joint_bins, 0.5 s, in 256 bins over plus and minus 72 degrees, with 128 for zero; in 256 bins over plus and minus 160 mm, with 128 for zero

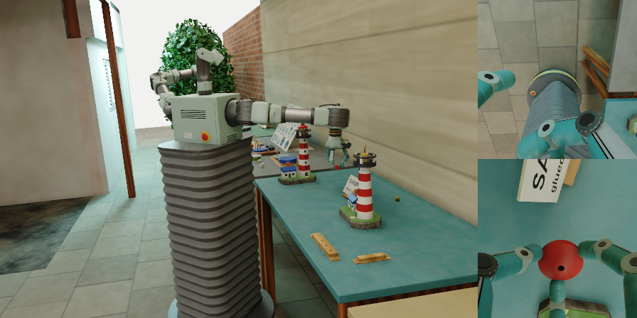R joints 75 73 -84 104 -127 99 57, 428 -445 133, 1 0 -100, -54 84 0, 42, tips 0 -26 146, 28 16 146, -25 15 146. L joints 133 56 -120 90 -109 120 -29, 473 401 387, -1 0 -100, 96 -28 -1, 77, tips 0 -26 105, 49 -28 147, -49 -28 146. Torso joints 416. Base. Camera -1324 -1180 643, 78 59 -23, 59 -81 -7

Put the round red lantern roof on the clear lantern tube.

136 159 136 140 130 146 104 49 128 128 128 128 128 128 128 128 128 128 128 128 128 128 128 128 137 128 129 127 128 128 128 128 128 128 128 128 128 128
